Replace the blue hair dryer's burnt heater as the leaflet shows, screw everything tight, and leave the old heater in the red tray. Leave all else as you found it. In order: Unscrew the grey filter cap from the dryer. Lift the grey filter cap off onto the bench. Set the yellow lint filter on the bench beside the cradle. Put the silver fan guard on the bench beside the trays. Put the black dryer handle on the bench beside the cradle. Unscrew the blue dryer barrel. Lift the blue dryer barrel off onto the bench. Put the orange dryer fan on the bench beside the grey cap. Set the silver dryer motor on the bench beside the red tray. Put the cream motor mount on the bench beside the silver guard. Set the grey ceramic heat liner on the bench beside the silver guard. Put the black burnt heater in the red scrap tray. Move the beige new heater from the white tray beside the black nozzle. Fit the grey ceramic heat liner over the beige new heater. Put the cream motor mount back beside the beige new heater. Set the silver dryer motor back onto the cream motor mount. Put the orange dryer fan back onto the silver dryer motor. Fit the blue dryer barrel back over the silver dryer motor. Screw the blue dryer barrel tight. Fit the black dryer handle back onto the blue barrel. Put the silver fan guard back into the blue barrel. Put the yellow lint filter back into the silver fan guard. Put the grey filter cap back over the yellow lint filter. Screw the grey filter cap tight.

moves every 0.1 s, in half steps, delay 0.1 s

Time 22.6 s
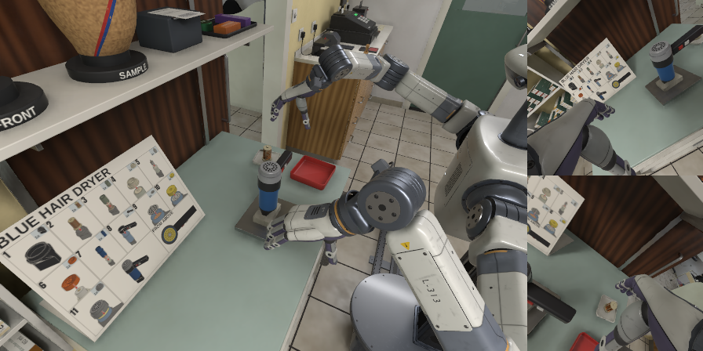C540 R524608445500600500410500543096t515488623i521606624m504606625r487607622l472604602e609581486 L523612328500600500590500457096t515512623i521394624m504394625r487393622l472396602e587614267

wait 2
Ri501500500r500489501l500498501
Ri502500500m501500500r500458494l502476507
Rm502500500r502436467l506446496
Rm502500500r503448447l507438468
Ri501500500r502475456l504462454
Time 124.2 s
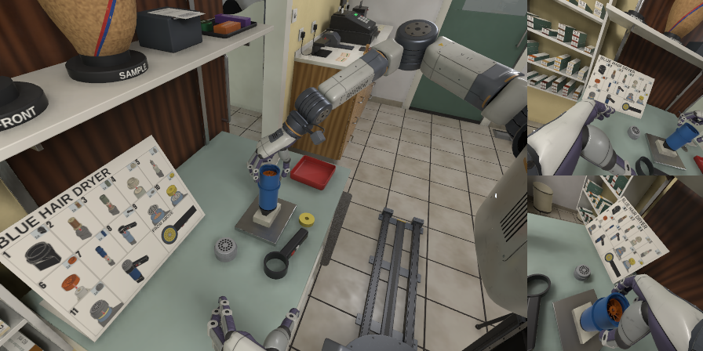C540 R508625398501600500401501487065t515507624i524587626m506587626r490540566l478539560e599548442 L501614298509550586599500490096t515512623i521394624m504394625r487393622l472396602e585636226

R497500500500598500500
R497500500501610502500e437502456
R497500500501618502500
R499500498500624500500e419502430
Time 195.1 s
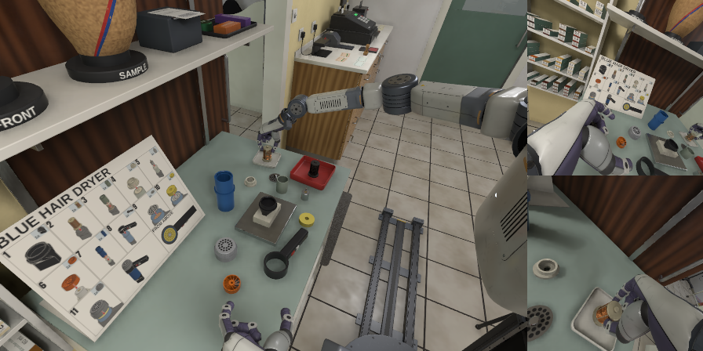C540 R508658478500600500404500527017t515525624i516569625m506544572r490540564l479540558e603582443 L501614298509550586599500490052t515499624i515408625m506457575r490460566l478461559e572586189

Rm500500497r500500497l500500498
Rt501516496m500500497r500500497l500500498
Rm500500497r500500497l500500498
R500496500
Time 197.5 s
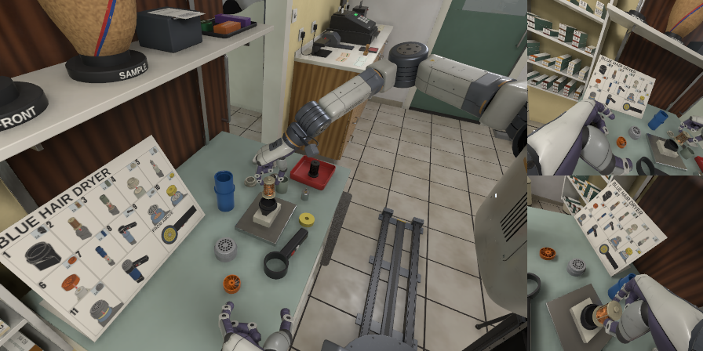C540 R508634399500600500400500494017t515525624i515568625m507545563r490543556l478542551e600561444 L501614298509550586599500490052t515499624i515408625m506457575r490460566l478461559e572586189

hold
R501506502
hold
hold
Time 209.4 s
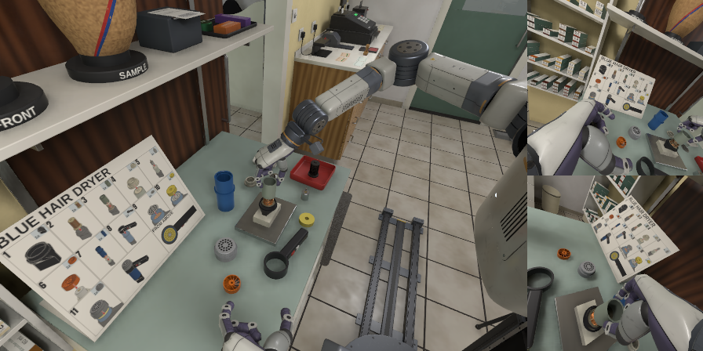C540 R508634398500600500403500476021t515522624i514570625m507545563r490543556l478541551e600560444 L501614298509550586599500490052t515499624i515408625m506457575r490460566l478461559e572586189

R500512500t503538485
R500512500
R500512500
R502512499e496500498
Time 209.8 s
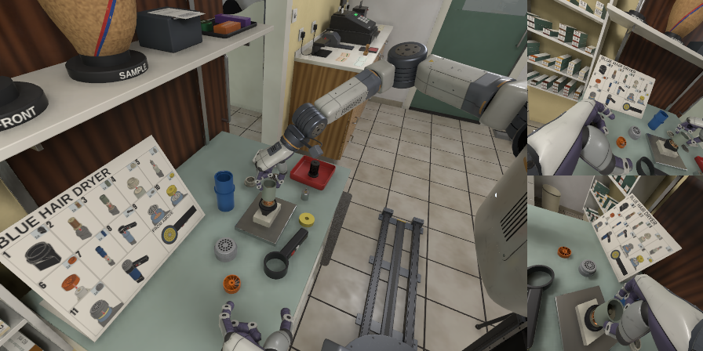C540 R508636398500600500403500476021t514522624i514570625m507545563r490543556l478541551e600561443 L501614298509550586599500490052t515499624i515408625m506457575r490460566l478461559e572586189

R502512499
R500512500
R500514500
R500512500
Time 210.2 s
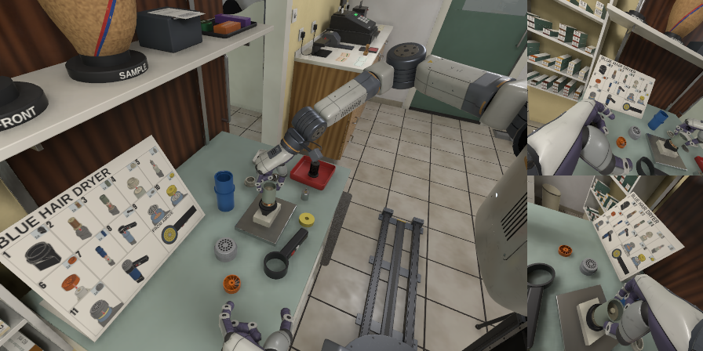C540 R508639398500600500403500475021t514522624i514570625m507545563r490543556l478541551e599562443 L501614298509550586599500490052t515499624i515408625m506457575r490460566l478461559e572585189

R500512500
R498512501
R500512500
R500508500
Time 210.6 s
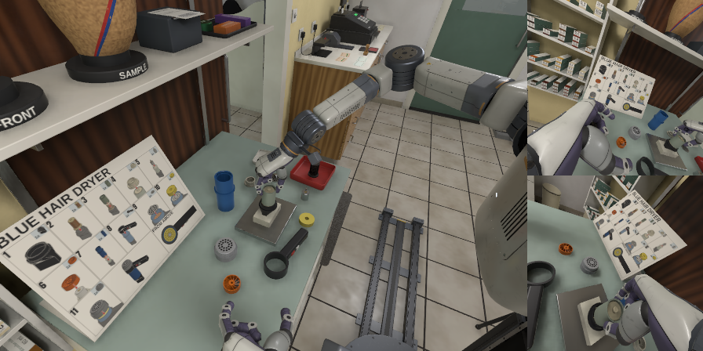C540 R508641398500600500403500476021t514522624i514570625m507545563r490543556l478541551e599563443 L501614298509550586599500490052t515499624i515408625m506457575r490460566l478461559e572585189

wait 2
R500506500
R500510500
R500514500
R500516500
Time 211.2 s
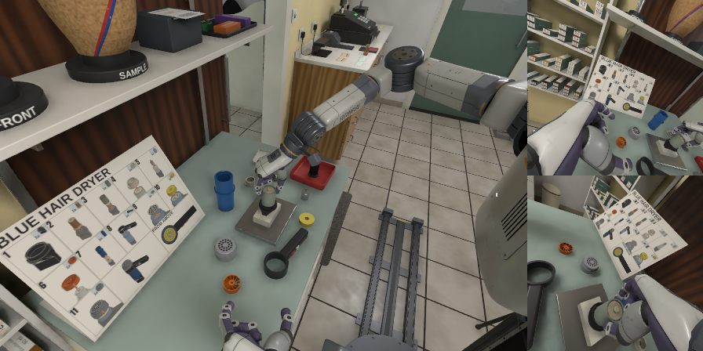C540 R508642398500600500403500476021t514521624i514570625m507545563r490543556l478541551e599564443 L501614298509550586599500490052t515499624i515408625m506457575r490460566l478461559e572585189

R500520500
R501522502
R501524502
R501522502
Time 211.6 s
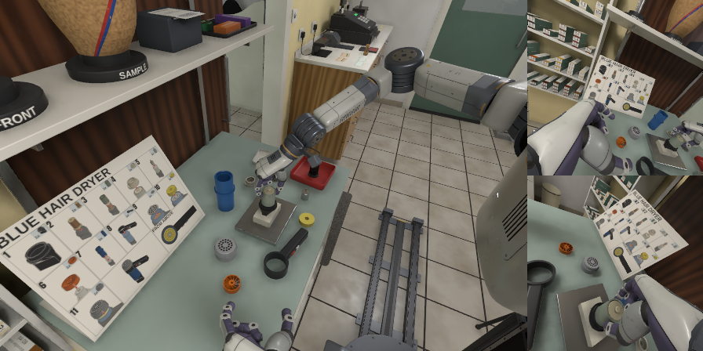C540 R508643398499600500403499475021t513522624i514570625m507545563r490543556l478541551e598565443 L501614298509550586599500490052t515499624i515408625m506457575r490460566l478461559e572585189

R501522502
hold
hold
R501516502
R501508502
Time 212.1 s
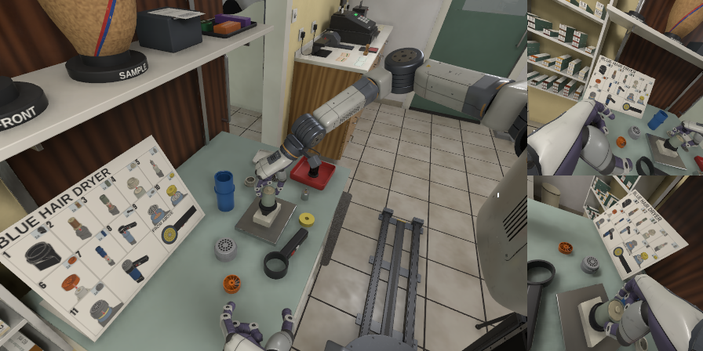C540 R508643398499600500403499476021t513521624i514570625m507545563r490543556l478541551e598565443 L501614298509550586599500490052t515499624i515408625m506457575r490460566l478461559e572585189

R501504502
R501500502
hold
hold
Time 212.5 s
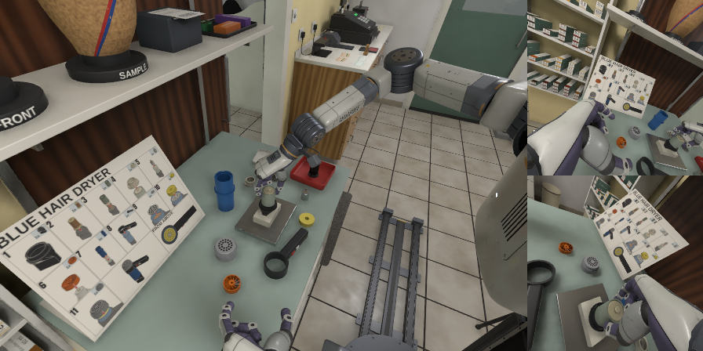C540 R508643398500600500403500476021t513521624i514570625m507545563r490543556l478541551e598565443 L501614298509550586599500490052t515499624i515408625m506457575r490460566l478461559e572585189

Rt504530491i505471490
Rt501511498i501490498
R501500502t500499500i500501500
Rt500497500i500503500
Rt500495500i500504500
Rt501490500i501510500m500499505r500500503l500500503
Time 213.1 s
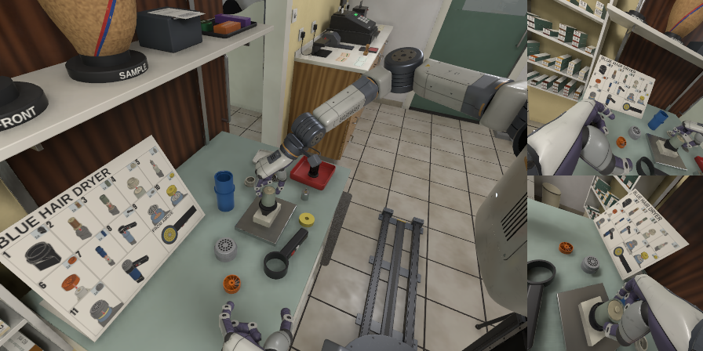C540 R508643398500600500403500476025t513519624i514573625m507545563r490543556l478541551e599565443 L501614298509550586599500490052t515499624i515408625m506457575r490460566l478461559e572585189

Rt501493500m500498507r500499504l500499503
Rt501497500i501505500m499499509r500498507l501498506
Rr500499504
Ri500499500m500501504r500501504l500500503
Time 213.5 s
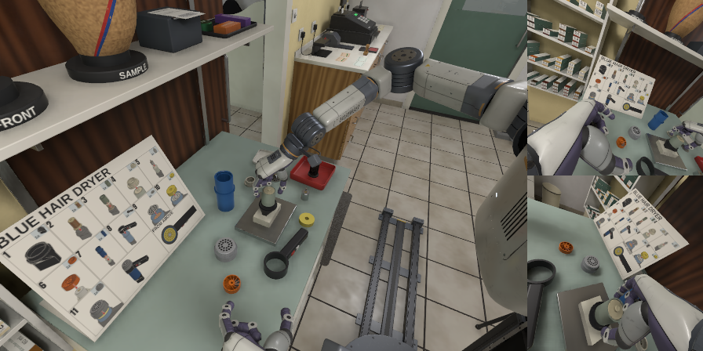C540 R508643398500600500403500476036t514512624i515582625m507543570r490541560l478540554e599565443 L501614298509550586599500490052t515499624i515408625m506457575r490460566l478461559e572585189

Rr500500502l500500502
Rr500500502l500500502
R500496500m500500501
R500480500r500499501
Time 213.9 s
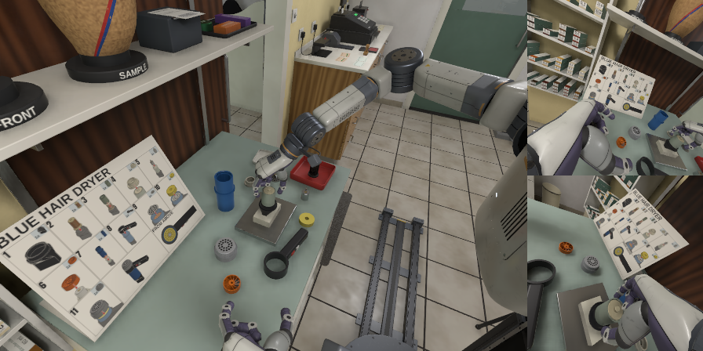C540 R508643398500600500403500476035t515512624i515581625m507544574r490541565l478539559e599565443 L501614298509550586599500490052t515499624i515408625m506457575r490460566l478461559e572585189

R500462500t500501500i500499500r500499501e504474502 Le498500501
R498452504t501508500i501492500m500500499r500499500
R495458513t500501500i500499500m499500500r500500501
R487480536t501510499i501491499m500500499r500500499l500500499
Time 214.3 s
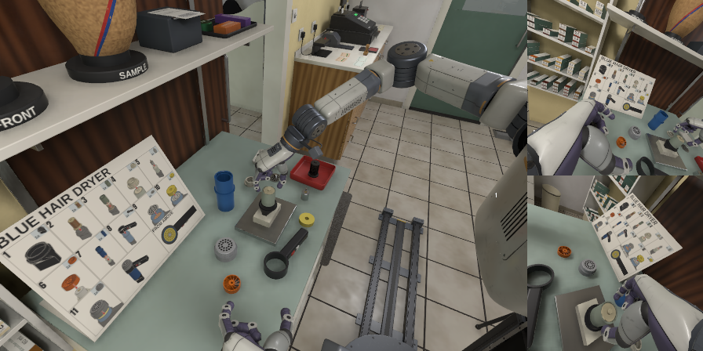C540 R508636399500600500403500475030t515516624i516577625m506544574r490540565l478539559e599561443 L501614298509550586599500490052t515499624i515408625m506457575r490460566l478461559e572585189

R476504563t500498500i500503500m500500501r500500501l500500501
R469530588
R466544600
R465554603
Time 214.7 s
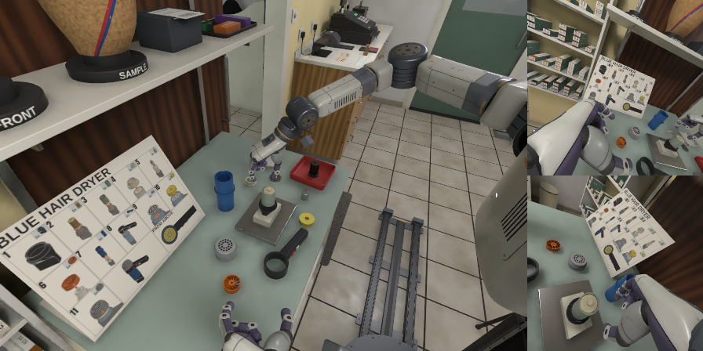C540 R503637411500600500403500475030t515516624i516579625m506544574r490540566l478539560e600562444 L501614298509550586599500490052t515499624i515408625m506457575r490460566l478461559e572585189

R464556599i499500500
R464562599
R465564596
R472564581
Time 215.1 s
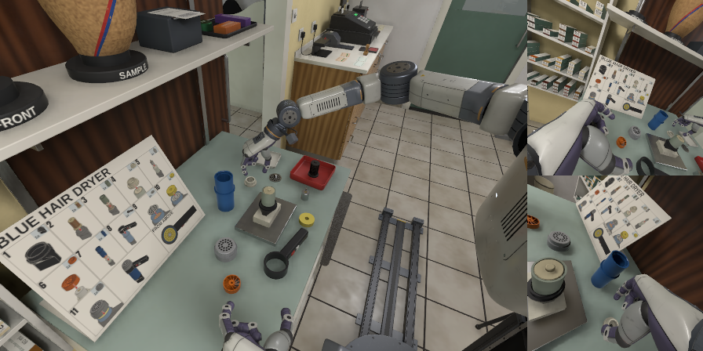C540 R496648430500600499403500476032t515515624i515579625m506544575r490540566l478539560e597573441 L501614298509550586599500490052t515499624i515408625m506457575r490460566l478461559e572585189

R479558564503500500500
R489548537
R494534516
R500520503
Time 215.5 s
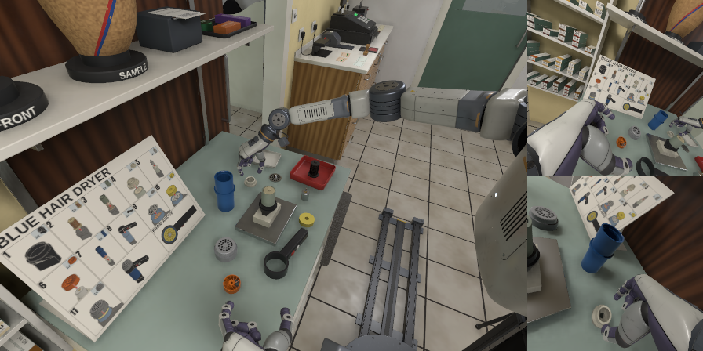C540 R493659441500600500403500475032t515515624i515579625m506544575r490540566l478539560e591584435 L501614298509550586599500490052t515499624i515408625m506457575r490460566l478461559e572585189

R498506501
hold
hold
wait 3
R502516499
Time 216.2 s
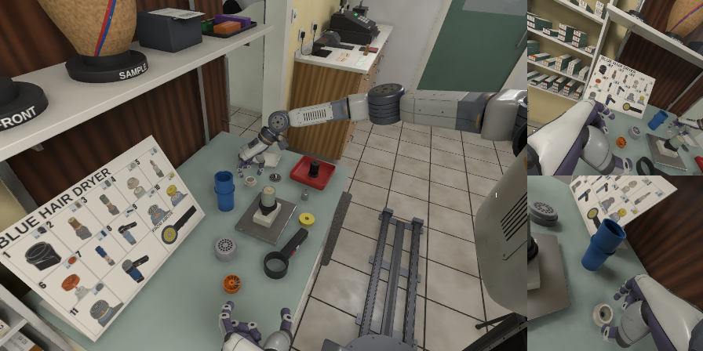C540 R493661441500600500403500476032t515515624i515579625m506544575r490540566l478539560e591586433 L501614298509550586599500490052t515499624i515408625m506457575r490460566l478461559e572585189

R502532499e492514489
R500540497e488518484
R500530500
R500516500
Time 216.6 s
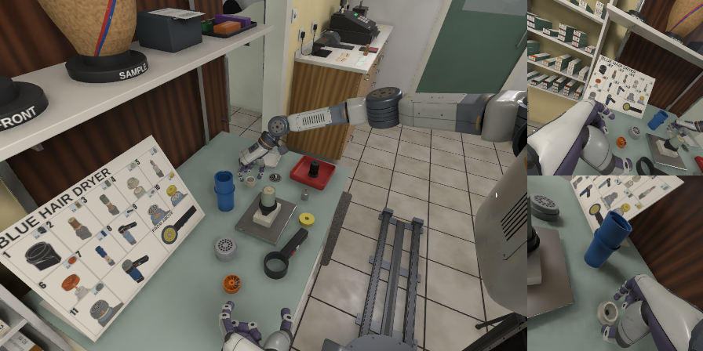C540 R493666441500600500403500476032t515515624i515579625m506544575r490540566l478539560e589588432 L501614298509550586599500490052t515499624i515408625m506457575r490460566l478461559e572585189

hold
R500502500
Rt500506500i500494500
Rt500512500i500488500
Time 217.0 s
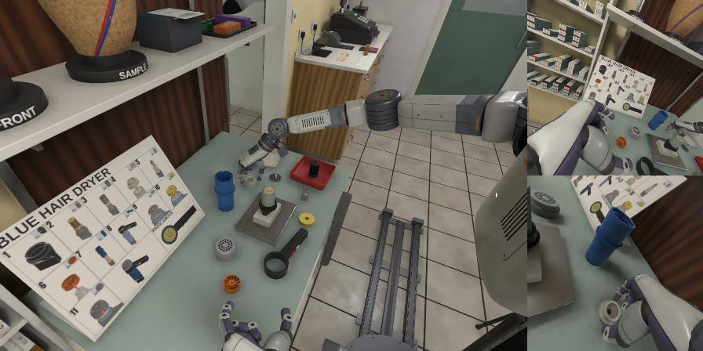C540 R493667441500600500403500476032t515515624i515579625m506544575r490540566l478539560e589589431 L501614298509550586599500490052t515499624i515408625m506457575r490460566l478461559e572585189

Rt500508500i500491500
Ri501495499m500500499r500500499l501500499
Rt501510498i502490498m500500497r500500497l501500497
Rt501516496i502485496
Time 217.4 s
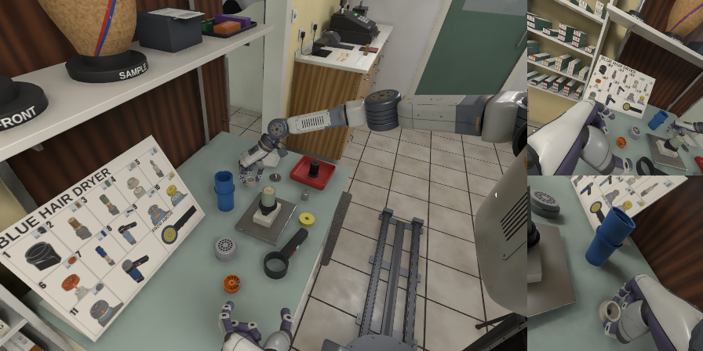C540 R493667441500600500403500476019t515523624i515570625m506544574r490540566l479539560e589589431 L501614298509550586599500490052t515499624i515408625m506457575r490460566l478461559e572585189

Rt501516496m500500497r500500497
Rt501516496i502484496m500500497r500500497l500500498
Rm500500497r500500497l501500498
Rm500500497r500500497l501500498
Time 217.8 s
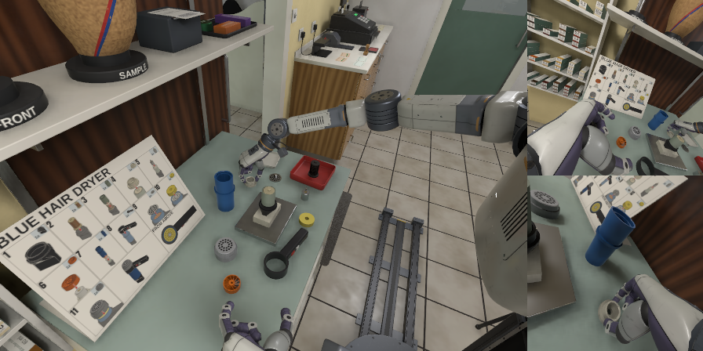C540 R493667441500600500403500476017t515525624i515569625m506544570r490540562l479540556e589589431 L501614298509550586599500490052t515499624i515408625m506457575r490460566l478461559e572585189

Rm500500497r500500497l500501498
hold
R500490500m500500497r500501497l500500498
R500472497m500500497l500501498
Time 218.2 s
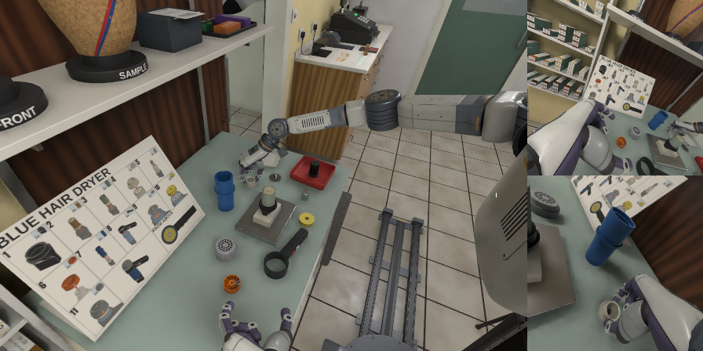C540 R493667441500600500403500476017t515525624i516569625m506544567r490540559l479540554e589589431 L501614298509550586599500490052t515499624i515408625m506457575r490460566l478461559e572585189

R503446490
R510424473m500501498r499501499l500501498
R517410454e538426547
R522410438e534422542
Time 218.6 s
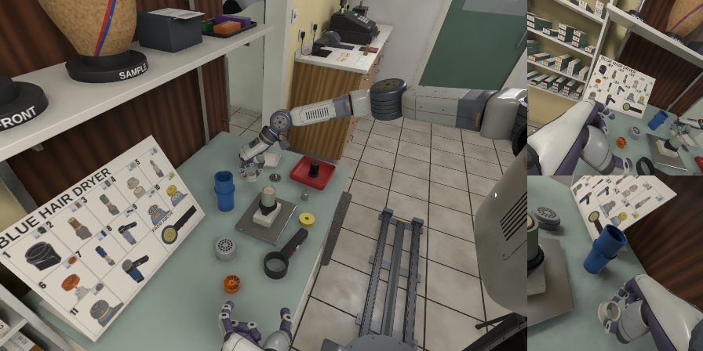C540 R494656438500600500403500476017t515525624i516569625m506545564r490541557l478541552e592583436 L501614298509550586599500490052t515499624i515408625m506457575r490460566l478461559e572585189

R527416427r500501499e530420532
R529420420
R530426415
R533432411
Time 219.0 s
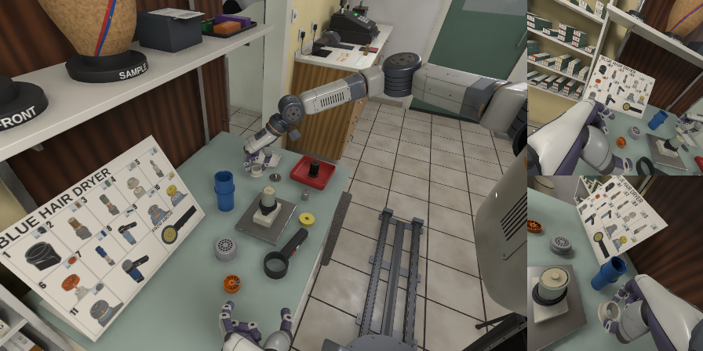C540 R499640424500600501403500476017t515525624i516569625m506545563r490542556l478541551e599568443 L501614298509550586599500490052t515499624i515408625m506457575r490460566l478461559e572585189

R534438405
R534446405
R532466414
R525488428e494478495
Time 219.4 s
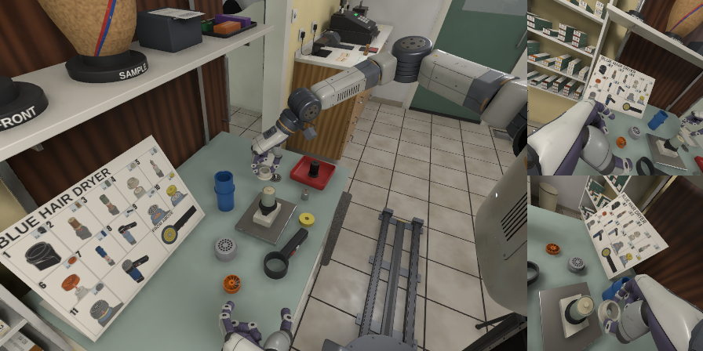C540 R505629406500600501403500476017t515525624i516569625m506545563r490542556l478541551e601558444 L501614298509550586599500490052t515499624i515408625m506457575r490460566l478461559e572585189

R517512454
R507522475
R503522493
Rt502516496r500501500
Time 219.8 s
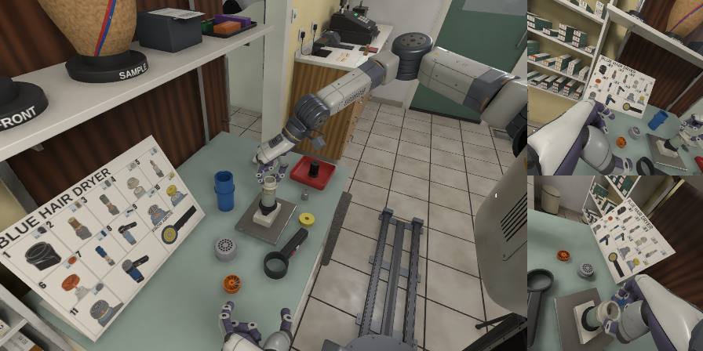C540 R508631398500600501403500476017t515525624i516569625m506545563r490542556l478541551e600556443 L501614298509550586599500490052t515499624i515408625m506457575r490460566l478461559e572585189

hold
R500500500
hold
hold
hold
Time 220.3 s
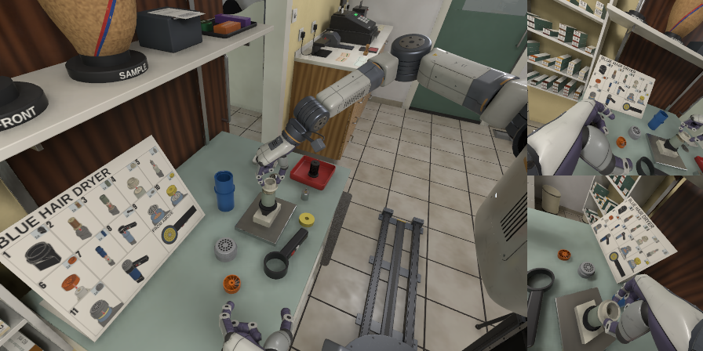C540 R508631398500600500403500476017t516525624i516569625m506545563r490543556l478541551e600557443 L501614298509550586599500490052t515499624i515408625m506457575r490460566l478461559e572585189

hold
R500500500
R499502498501500502500
R497506500502500503500
R499508498
R500510500
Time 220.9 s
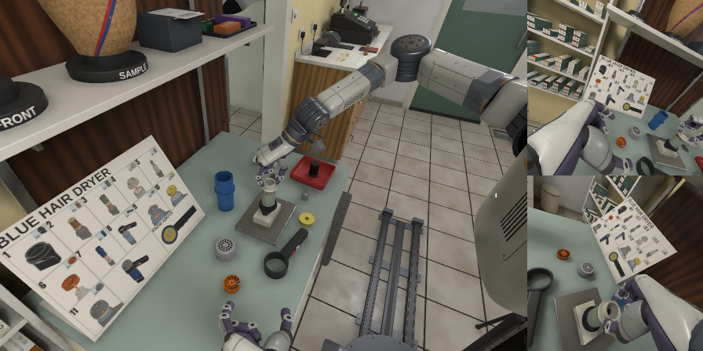C540 R508632398499600501403499476017t516525624i516569625m506545563r490543556l478541551e600557443 L501614298509550586599500490052t515499624i515408625m506457575r490460566l478461559e572585189

R500512500
R500514500
R500514500
R500510500
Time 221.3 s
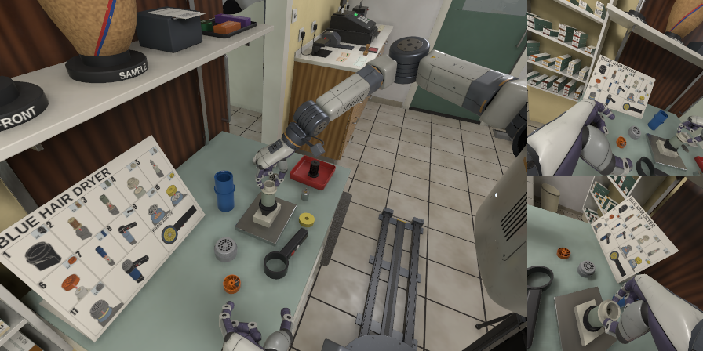C540 R508634398499600501403499475017t516525624i516569625m506545563r490543556l478541551e600558443 L501614298509550586599500490052t515499624i515408625m506457575r490460566l478461559e572585189

R500506500
hold
R500502500
hold
hold
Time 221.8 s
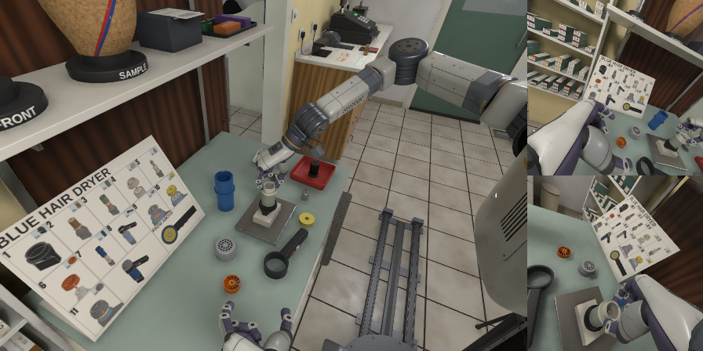C540 R508635398499600501403499476017t516525624i516569625m506545563r490543556l478541551e599559443 L501614298509550586599500490052t515499624i515408625m506457575r490460566l478461559e572585189

Rt501508498i500492498
Rt500501500i500499500
R500500500t500498500i500502500
Rt500496500i501504500
Rt500493500i501507500m500499503r500499502l500499501
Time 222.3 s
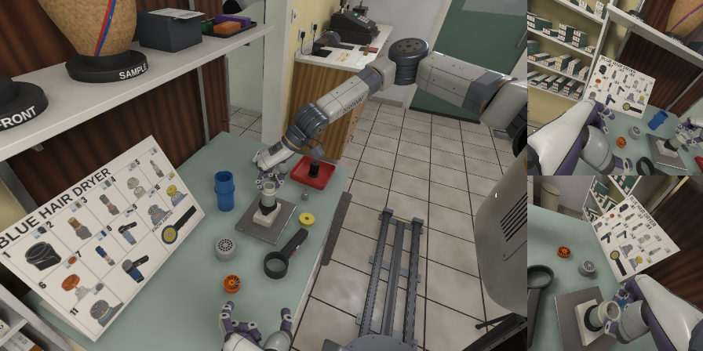C540 R508636398499600501403499476019t516524624i515570625m506545563r490543556l478541551e599559443 L501614298509550586599500490052t515499624i515408625m506457575r490460566l478461559e572585189

Rt500493500i500507500m500499506r500498504l501497503
Rt499495500i499504500r500499503l500498505
Rm500500506r500499506
R500490500m500500505r500499505l500500503
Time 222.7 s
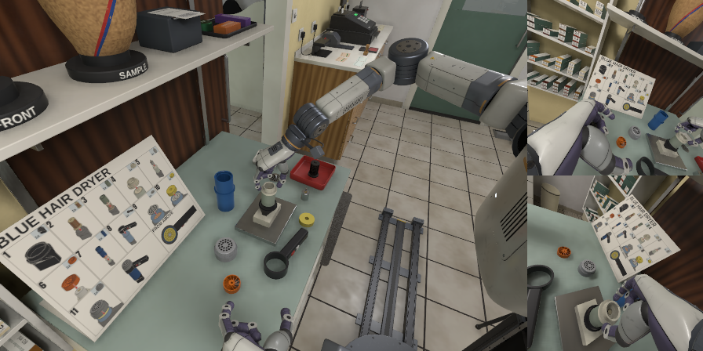C540 R508636398499600501403499476029t516517624i516578625m506544568r490541559l479539554e599559443 L501614298509550586599500490052t515499624i515408625m506457575r490460566l478461559e572585189

R500472500m500500504r500499505
R509458509500504500500t500503500i500498500m500500503l501500503
R525456519498514501500t501509499i501492499m500499500r500500501l501500502e532470514
R546470534498526501500t500503500i500497500m500500501r500500501l500500502e551480523
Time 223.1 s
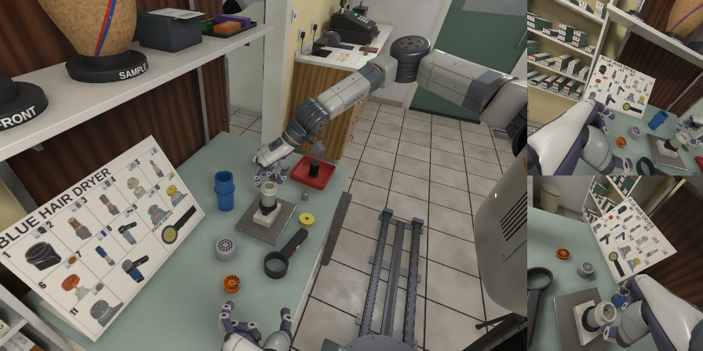C540 R508631398499600501403499476029t515516624i515577625m506544573r490540565l479539557e601557444 L501614298509550586599500490052t515499624i515408625m506457575r490460566l478461559e572585189

R562488547499538498500t500508499i500492499m500500498r500500499l500501500e564492528
R572510554499544498500t499497501i499503501m500500501r500500501l500500501e570510529
R575524557499546498500
R575536557499544498500
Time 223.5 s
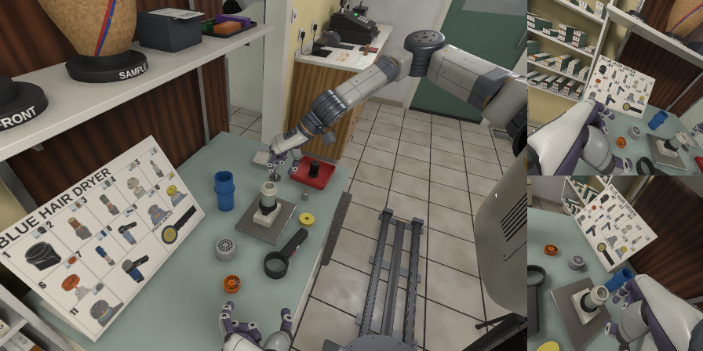C540 R519628406499600501400499498019t515523624i515571625m506543573r490540565l479539559e612555449 L501614298509550586599500490052t515499624i515408625m506457575r490460566l478461559e572585189

R572544554499544498500
R569554549499542498500
R565564547499540498500
R552568539500532500500e533530506
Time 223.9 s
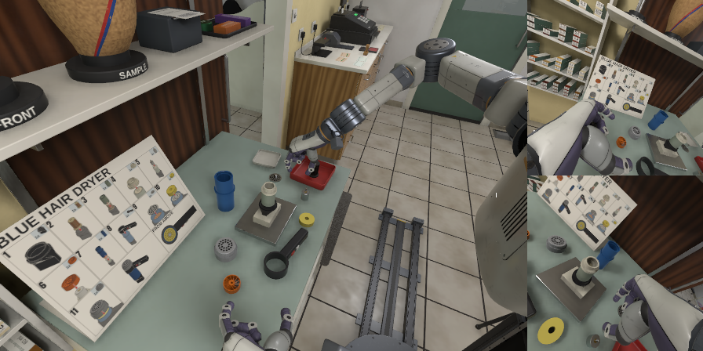C540 R533636417499600500404499527025t515519624i515575626m506543574r490540566l479539559e624561453 L501614298509550586599500490052t515499624i515408625m506457575r490460566l478461559e572585189

R537572528500522500500e516530501
R520564515502512499500e500522500
R507546507e490520497
R501526502
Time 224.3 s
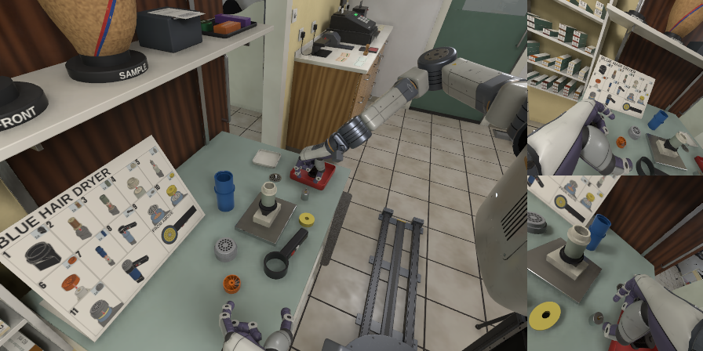C540 R541649423500600500410500543025t515519624i515575626m506543574r490540566l479539559e629567453 L501614298509550586599500490052t515499624i515408625m506457575r490460566l478461559e572585189

hold
hold
hold
hold
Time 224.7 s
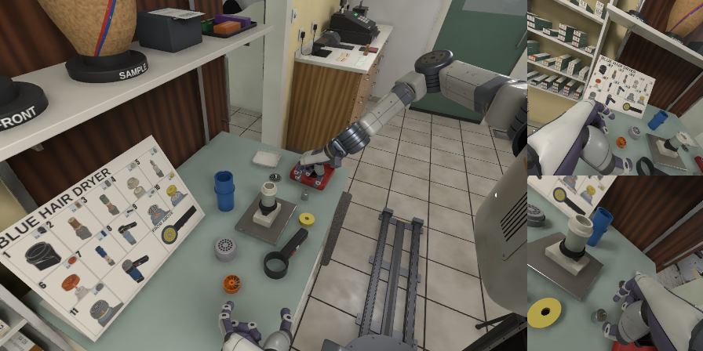C540 R541652423500600500410500543025t515519624i515575626m506543574r490540566l479539559e628568453 L501614298509550586599500490052t515499624i515408625m506457575r490460566l478461559e572585189

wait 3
R500518500
R499536498
R500554497
R500556500
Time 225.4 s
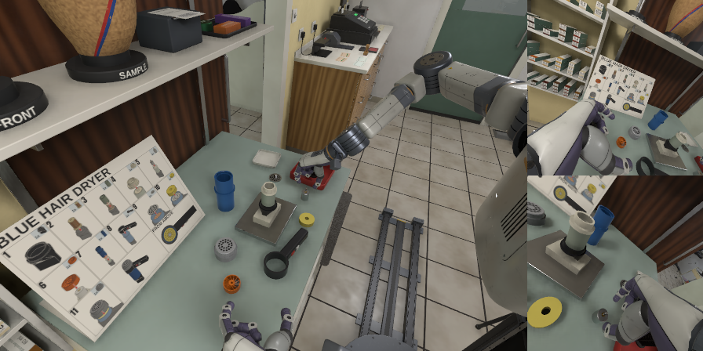C540 R541655423500600500410500543025t515519624i515575626m506543574r490540566l479539559e627570453 L501614298509550586599500490052t515499624i515408625m506457575r490460566l478461559e572585189

R500548500
R500534500498500501500
hold
hold
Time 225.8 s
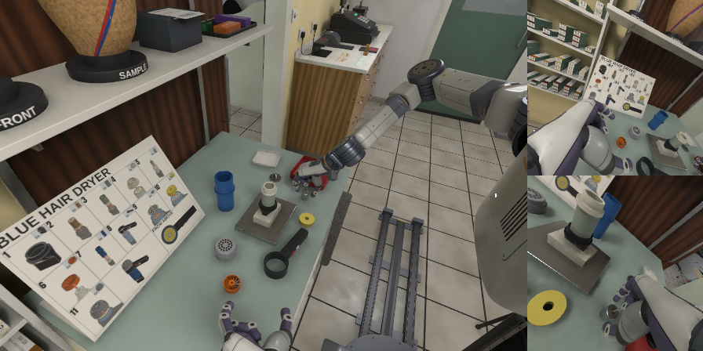C540 R541664423500600500410500543025t515519624i515575626m506543574r490540566l479539559e625575452 L501614298509550586599500490052t515499624i515408625m506457575r490460566l478461559e572585189

R500500500
Rt500507500i500493500
Rt500505500
Rt501507499i501493499m500500499r500500499l500500499
Rt500504500i500494500m500501500r499500500l501500500
